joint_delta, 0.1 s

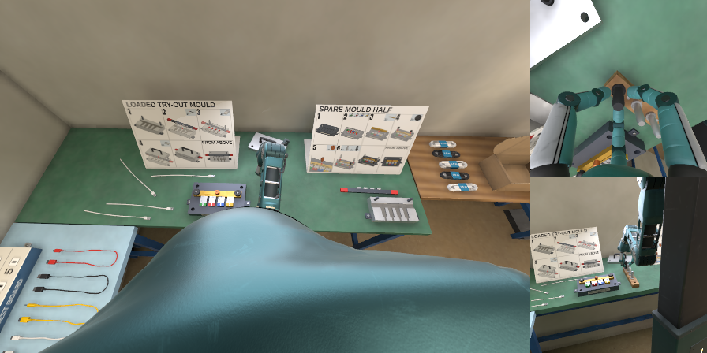R joints 20 14 91 12 -66 162, 506 -129 58, 0 0 -100, -100 5 0, 29, tips 0 -23 152, 20 12 152, -20 12 152. Torso joints 795. Base. Camera 92 -15 821, 45 -11 -89, -24 -97 0

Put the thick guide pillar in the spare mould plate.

R500500496500504499482t500507500i493496500m507496500
